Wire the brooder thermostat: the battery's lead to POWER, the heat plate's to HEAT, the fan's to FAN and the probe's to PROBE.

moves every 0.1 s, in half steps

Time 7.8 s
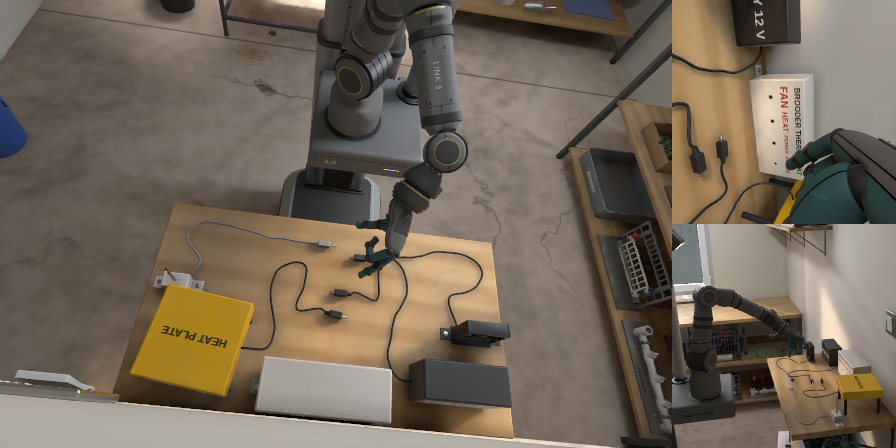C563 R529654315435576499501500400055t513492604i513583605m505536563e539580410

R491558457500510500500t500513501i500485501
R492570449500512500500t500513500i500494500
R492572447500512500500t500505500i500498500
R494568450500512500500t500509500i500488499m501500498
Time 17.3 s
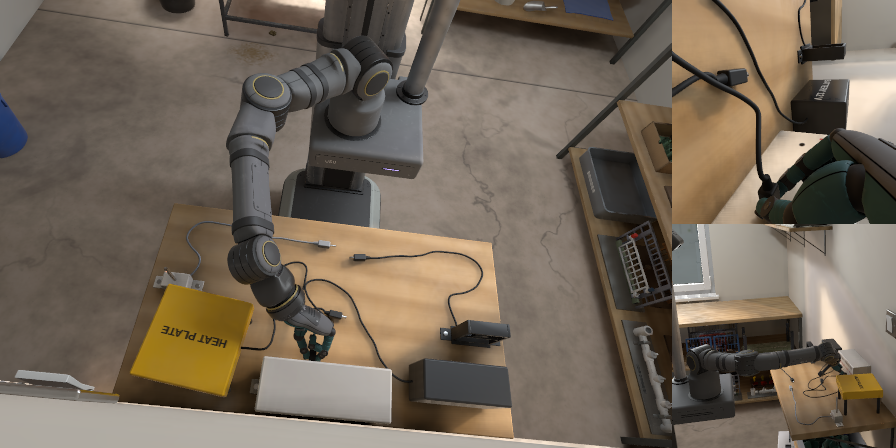C563 R509674273495577437600500491000t518532604i513551605m506538553e483635380

R496502499
R499500508
R502500510
R501500508
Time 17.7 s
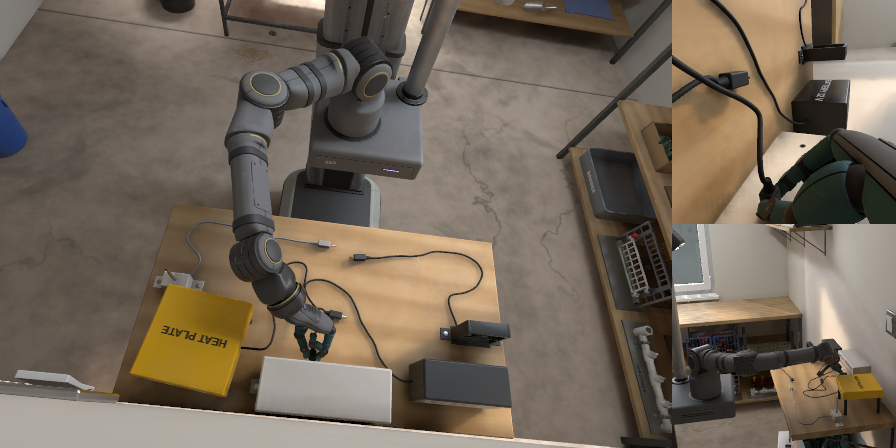C563 R509674273494577436600500491000t516532604i513551605m506538553e481635381

hold
hold
hold
R500498502t501521491i504478490
R500500500t500507498i501492498
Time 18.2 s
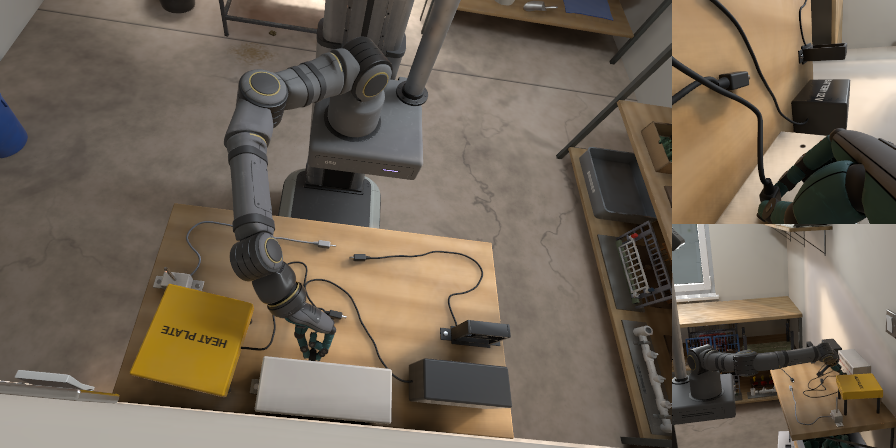C563 R509674274494577436600500490000t515531604i513551606m506538553e481634382

Rt500499500i500501500
R500498502t500499500
R502484510502502500500t500499500i500501500
R501470520503504495500t500498500i500502500
